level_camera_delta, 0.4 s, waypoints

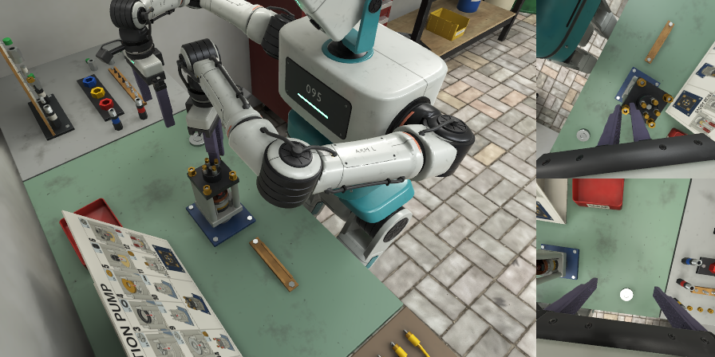R -307 623 784, 0 100 0, -60 0 80, 128. L -132 629 613, 0 100 0, -24 0 -97, 19. Base. Camera 815, -1 76 65, 100 1 0

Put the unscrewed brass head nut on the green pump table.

R500500500 L500500500500487500481 B500500500
